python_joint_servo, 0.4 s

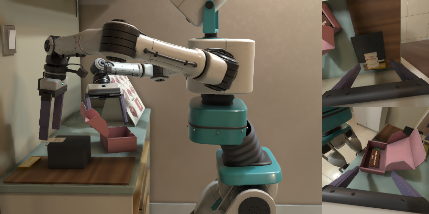R joints 72 40 -70 85 -67 87 -74, 451 -100 71, -29 55 -79, 89 46 0, 122. L joints 110 37 -109 85 -80 80 -130, 558 220 118, 14 1 -99, -8 100 0, 113. Torso joints 288. Base. Camera 104 1290 412, 10 -98 -19, -99 -10 1
right.servo_j([1.265, 0.697, -1.226, 1.482, -1.173, 1.516, -1.300])
right.gripper.move(0.122)
left.servo_j([1.919, 0.652, -1.901, 1.488, -1.393, 1.391, -2.265])
left.gripper.move(0.113)
torso.move(0.288)
base.move(0.000, 0.000, 0.000)

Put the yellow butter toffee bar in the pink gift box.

right.servo_j([1.265, 0.697, -1.225, 1.484, -1.173, 1.516, -1.299])
left.servo_j([1.844, 0.530, -1.870, 1.171, -1.396, 1.380, -2.508])
